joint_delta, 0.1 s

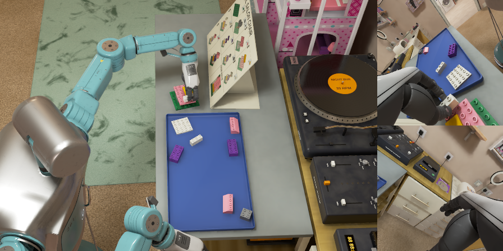R joints 119 37 -73 112 -106 99 -109, 533 -131 249, 0 0 -100, 100 0 0, 96, tips 15 -12 123, 21 106 124, 4 106 125. L joints -29 90 41 63 129 -88 -91, 408 594 70, 0 -1 -100, -47 88 -1, 9, tips 17 -34 124, 21 -59 125, 4 -58 124. Torso joints 180. Base. Camera 614 -685 1500, -10 62 -78, 98 18 2

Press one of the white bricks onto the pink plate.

L488515488474515496471491t503473488i499519492m501508496 B500500500
